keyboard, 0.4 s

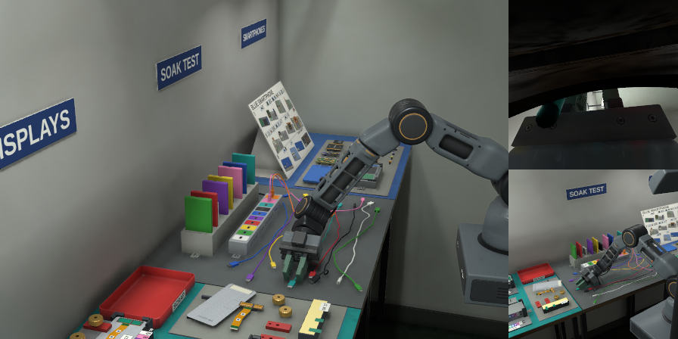R 94 775 1419, -30 49 -82, 94 0 -34, 22. Base. Camera 802, 0 34 94, 100 0 0

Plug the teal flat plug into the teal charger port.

> f5
